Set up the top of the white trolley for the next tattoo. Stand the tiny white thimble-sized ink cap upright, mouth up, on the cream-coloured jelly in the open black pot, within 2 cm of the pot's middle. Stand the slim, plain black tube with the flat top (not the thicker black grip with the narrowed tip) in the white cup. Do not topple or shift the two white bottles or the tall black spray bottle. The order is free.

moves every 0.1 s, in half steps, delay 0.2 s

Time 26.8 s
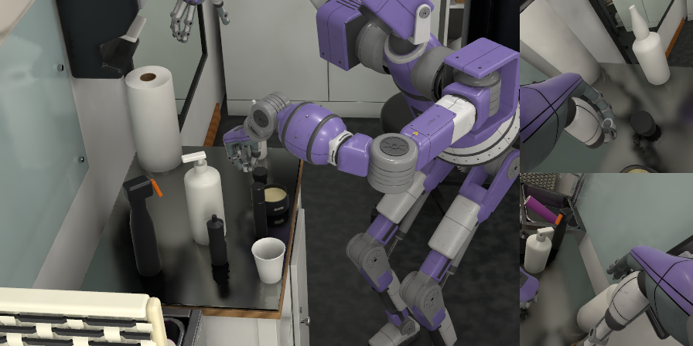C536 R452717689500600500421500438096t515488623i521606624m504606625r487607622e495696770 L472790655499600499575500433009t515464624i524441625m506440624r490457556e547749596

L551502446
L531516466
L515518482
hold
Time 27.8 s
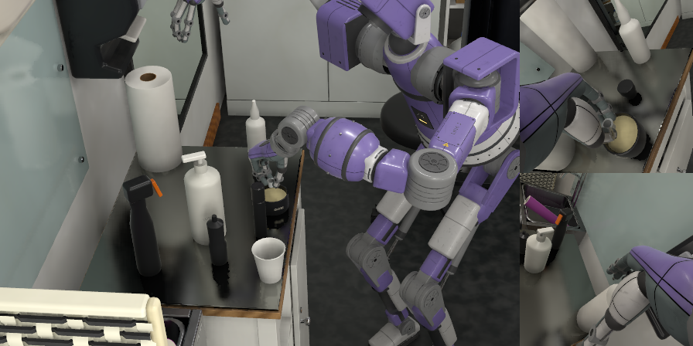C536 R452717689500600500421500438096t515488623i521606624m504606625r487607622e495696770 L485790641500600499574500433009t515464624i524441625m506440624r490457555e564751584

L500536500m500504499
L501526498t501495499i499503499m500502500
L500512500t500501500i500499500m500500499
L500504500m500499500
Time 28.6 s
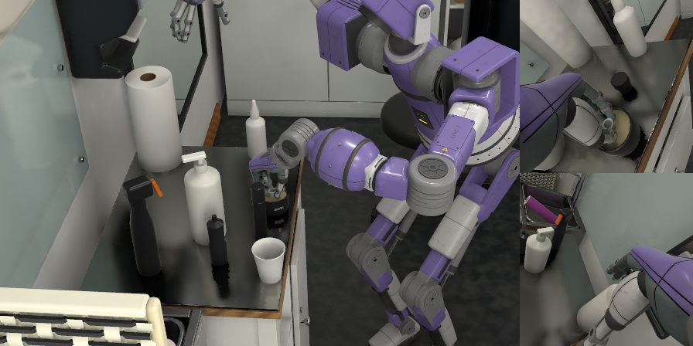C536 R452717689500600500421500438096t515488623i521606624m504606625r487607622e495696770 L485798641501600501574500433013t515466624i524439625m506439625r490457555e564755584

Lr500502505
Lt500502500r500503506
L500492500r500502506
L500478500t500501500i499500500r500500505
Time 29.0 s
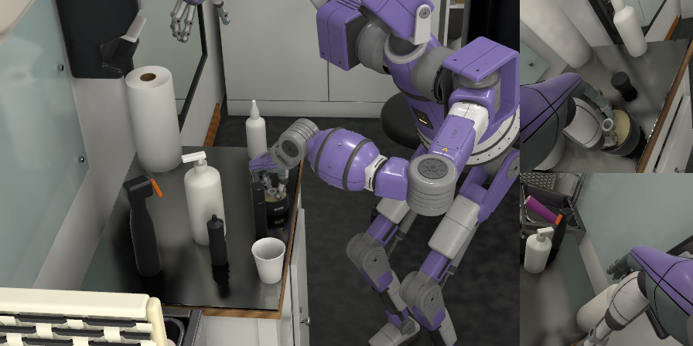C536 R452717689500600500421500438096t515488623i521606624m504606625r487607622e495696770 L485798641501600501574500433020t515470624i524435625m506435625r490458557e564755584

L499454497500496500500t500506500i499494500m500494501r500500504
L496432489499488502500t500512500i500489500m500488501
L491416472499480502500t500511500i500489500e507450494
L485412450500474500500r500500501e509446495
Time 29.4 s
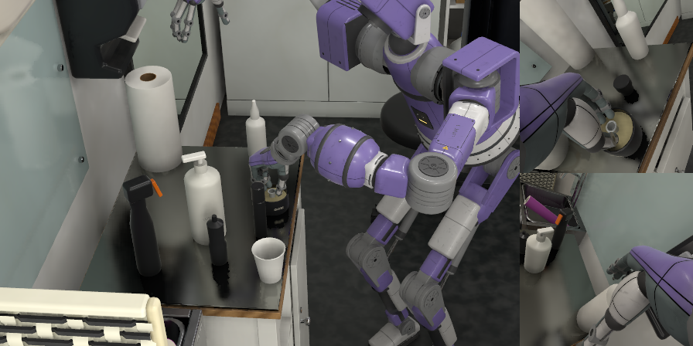C536 R452717689500600500421500438096t515488623i521606624m504606625r487607622e495696770 L485794641501600500575500434024t515473624i524434626m506434625r490460564e564753584

L480416432500478500500e508452497
L475424423500488500500
L474436420
L477452428
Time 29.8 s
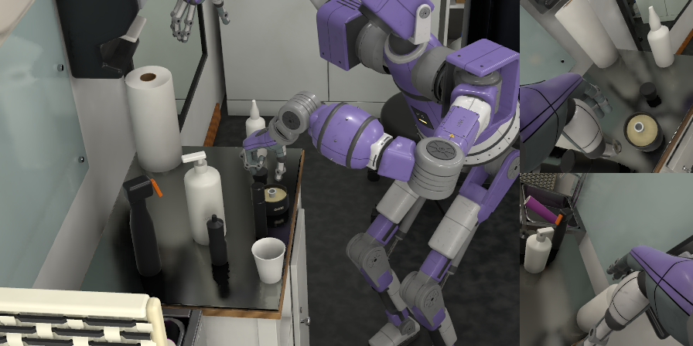C536 R452717689500600500421500438096t515488623i521606624m504606625r487607622e495696770 L482776632500600500584500446045t515483624i524423626m506423626r490460566e566743583

L483476444
L490502465
L494514484
hold
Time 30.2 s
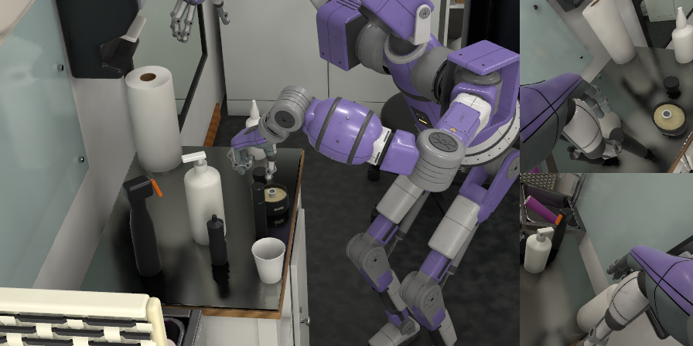C536 R452717689500600500421500438096t515488623i521606624m504606625r487607622e495696770 L478766617500600500585500447045t515483624i524423626m506423626r490460566e565740584

L500502500
hold
hold
L502508501
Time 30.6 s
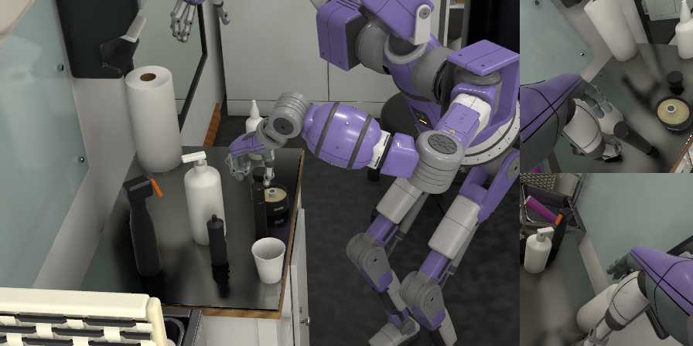C536 R452717689500600500421500438096t515488623i521606624m504606625r487607622e495696770 L477768615500600500585500447045t515483624i524423626m506423626r490460566e565741584

L505518504
L506534507
L504548506t500499500i500501500m500501500
L503550503t500494500i500505500m500506500e506518496
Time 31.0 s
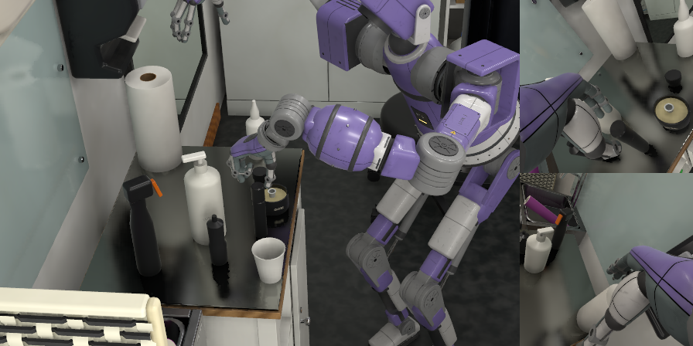C536 R452717689500600500421500438096t515488623i521606624m504606625r487607622e495696770 L478770616500600500585500447045t515483624i524423626m506423626r490460566e565741583

L502540501
L501522503i500505500m500506500
Lt500496500i500505500m500506500
L500502500t500496500i500505500m500506500
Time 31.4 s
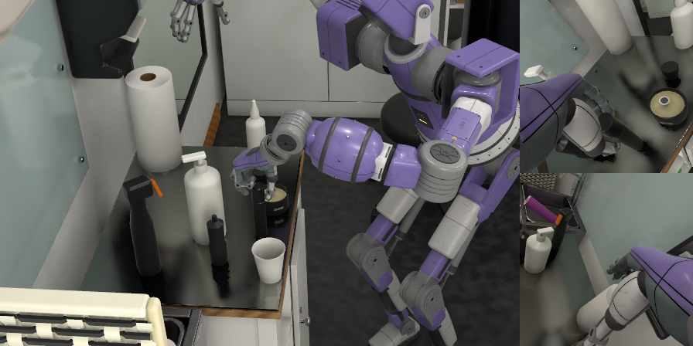C536 R452717689500600500421500438096t515488623i521606624m504606625r487607622e495696770 L478779616500600500585500447035t515478624i524427626m506429626r490460566e567745582

Lt500496500i500506500m500506500
Lt500496500i500506500m500506500
Lt500501500i500506500m500501499
Lt500499500i500501500m500502499
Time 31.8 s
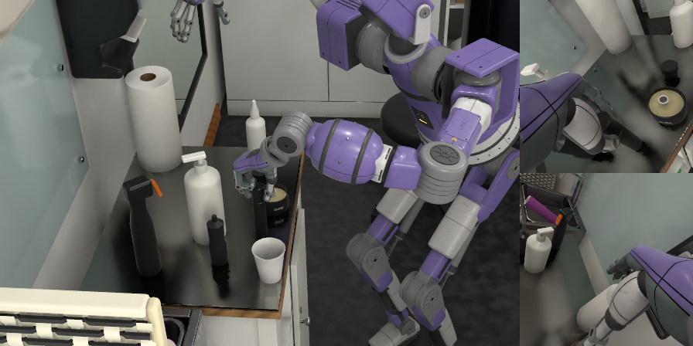C536 R452717689500600500421500438096t515488623i521606624m504606625r487607622e495696770 L478780617500600500585500447025t515475624i524434626m506435626r490460566e567746582

Lt501491498i499503499m500505498r500500499
Lt501485496i499504498m500507497r500500497
Li499505498m500506498
Lt501487497i499506498m499507498r500500497
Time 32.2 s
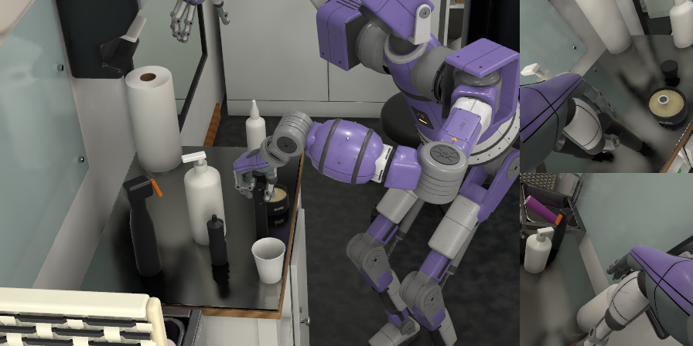C536 R452717689500600500421500438096t515488623i521606624m504606625r487607622e495696770 L478780617500600500585500447023t515475624i524436626m506437625r490460565e567746582

Li499507498r500500497
Lr500500497
L500490500
L500474500t500487497r500499497
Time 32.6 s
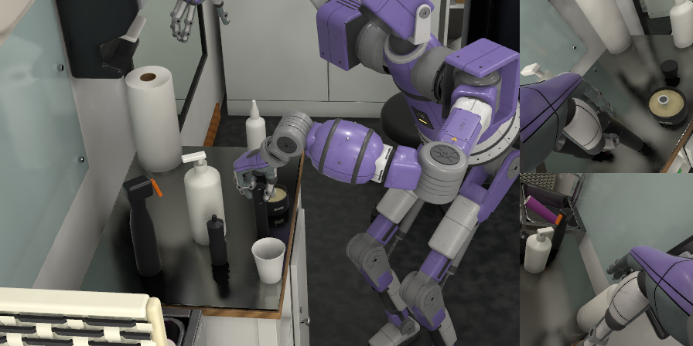C536 R452717689500600500421500438096t515488623i521606624m504606625r487607622e495696770 L478780617500600500585500447022t515474624i523436625m506438626r490460561e567746582

L500448491
L503426479
L506416457t501485496i499507498m500508497r500499498
L512420435t501483496i499508498
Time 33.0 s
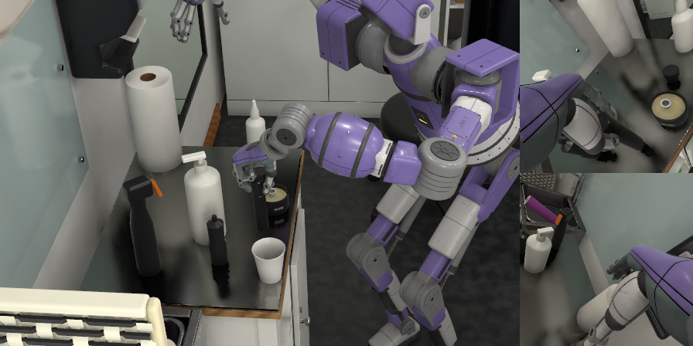C536 R452717689500600500421500438096t515488623i521606624m504606625r487607622e495696770 L478773615500600500585500447022t515474624i524436625m506438626r490459558e567744582

L514436416t501482495m500509496e507466499
L515446404r500499499e506468501
L515464404i499509497
L515474408498500499500
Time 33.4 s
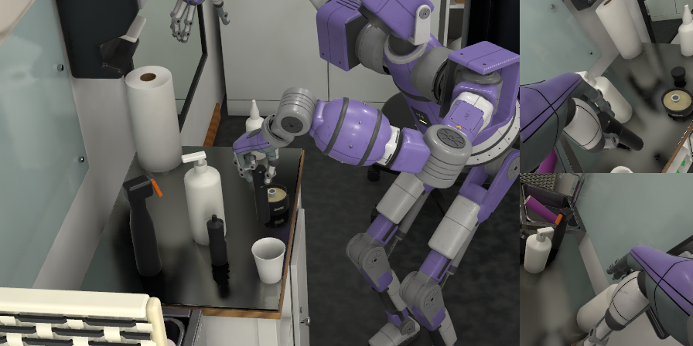C536 R452717689500600500421500438096t515488623i521606624m504606625r487607622e495696770 L480758601500600500585500447021t515473624i524436625m506438626r490458556e568737583

L512498429
L506512457
L503518479
L500510491
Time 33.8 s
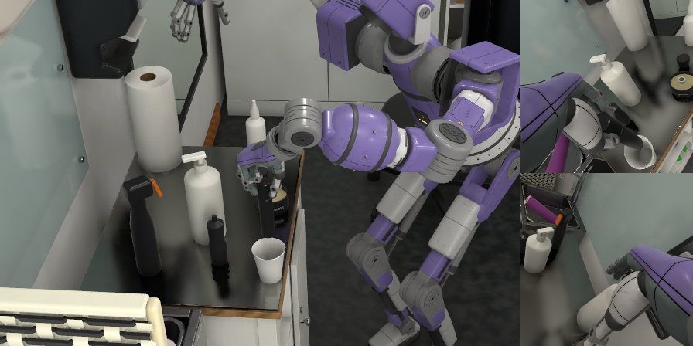C536 R452717688500600500421500438096t515488623i521606624m504606625r487607622e495696770 L483754584500600500585500447021t515473624i524436625m506438625r490457556e568734583

hold
hold
L499502502
L501514503
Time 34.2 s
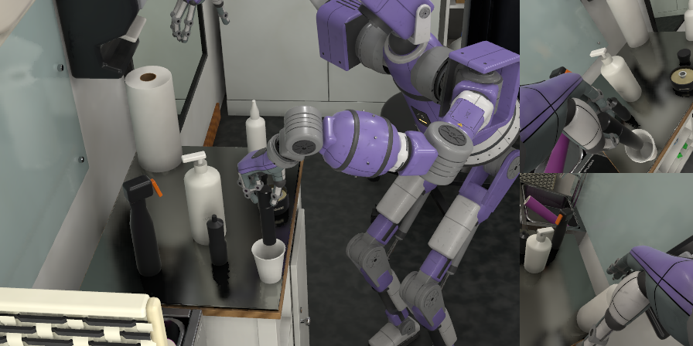C536 R452717689500600500421500438096t515488623i521606624m504606625r487607622e495696770 L483756582500600500585500447021t515473624i524436625m506438625r490457556e568735583

L501532503
L500554500
L500570500e518534490
L500578500502500501500e518536490
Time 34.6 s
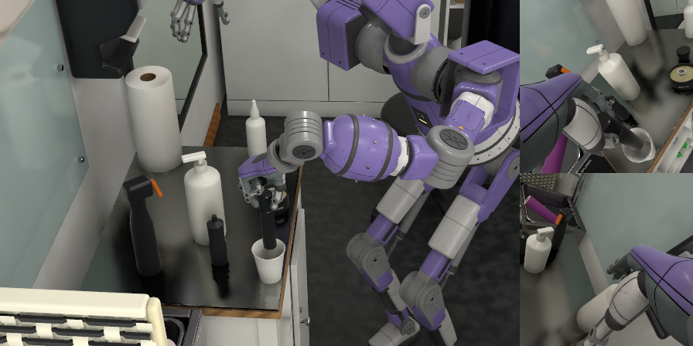C536 R452717689500600500421500438096t515488623i521606624m504606625r487607622e495696770 L483760583500600499585499447021t515473624i524436625m506438625r490457556e569737582

L500574500
L500556500
L500536500500500500500t500487496i499506498m500507497
L500520500t500496499i500502499m500502499
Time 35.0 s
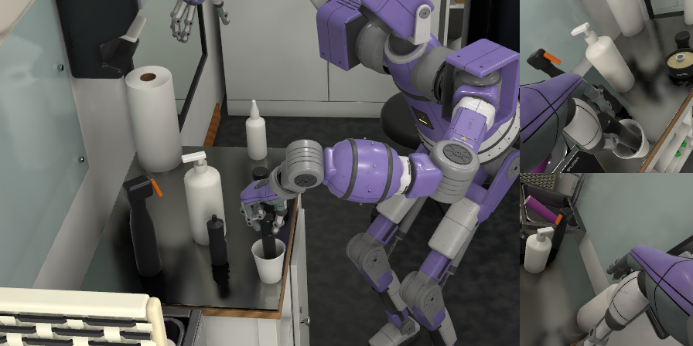C536 R452717689500600500421500438096t515488623i521606624m504606625r487607622e495696770 L483775583500600500585500447021t515473624i524436625m506438625r490457556e572744580

Lt500501500i500499500m500499500
Lt500501500m500499500
L500502500t500501500i500498500m500498500
Lt500502500i500497500m500498500
Lt500505500i500494500m500493500r500501502
